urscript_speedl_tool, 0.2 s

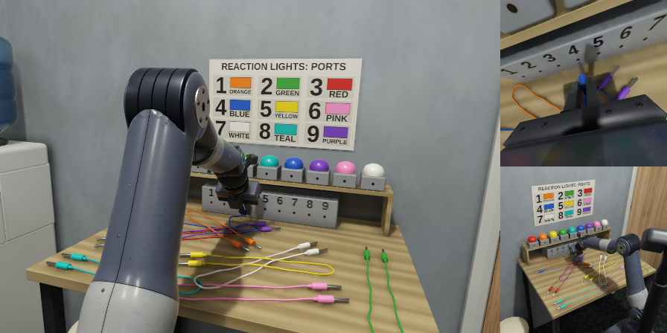R -4 307 899, 19 75 64, 96 0 -29, 13. Base. Camera 1175, 1 20 98, 100 -3 0

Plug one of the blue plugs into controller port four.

speedl(in_tool([-0.003, -0.003, 0.014, 0.00, 0.00, 0.00]), a=5)
rq_move(255)
set_base([0.000, 0.000, 0.00])
